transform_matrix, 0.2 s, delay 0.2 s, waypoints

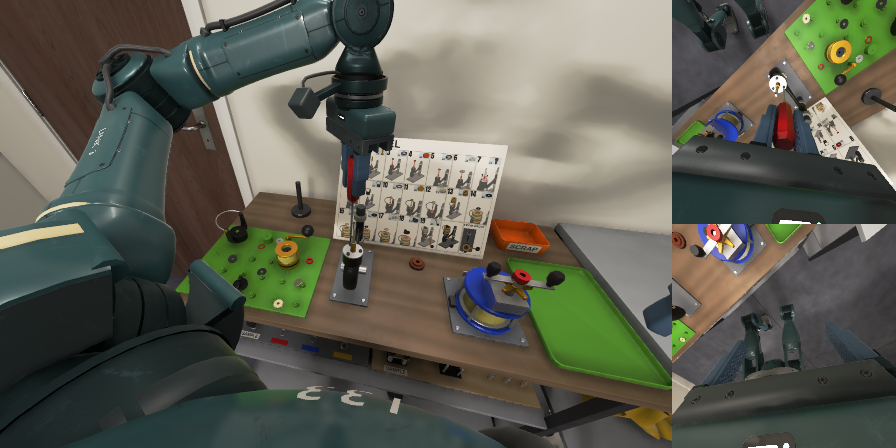R 317 -154 317, 0 0 -100, 0 -100 0, 110. L 383 230 286, 0 0 -100, 46 89 0, 23. Base. Head 37 40. Camera 97 51 482, 61 46 -64, 60 -80 0
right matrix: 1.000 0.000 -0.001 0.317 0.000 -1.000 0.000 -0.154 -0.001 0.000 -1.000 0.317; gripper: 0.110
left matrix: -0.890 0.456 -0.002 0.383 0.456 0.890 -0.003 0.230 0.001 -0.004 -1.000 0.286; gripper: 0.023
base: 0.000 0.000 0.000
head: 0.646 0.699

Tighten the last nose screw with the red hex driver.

right matrix: 1.000 0.000 0.000 0.317 0.000 -1.000 0.000 -0.154 0.000 0.000 -1.000 0.317
left matrix: -1.000 0.011 -0.001 0.383 0.011 1.000 -0.004 0.230 0.001 -0.004 -1.000 0.287; gripper: 0.000
head: 0.643 0.700
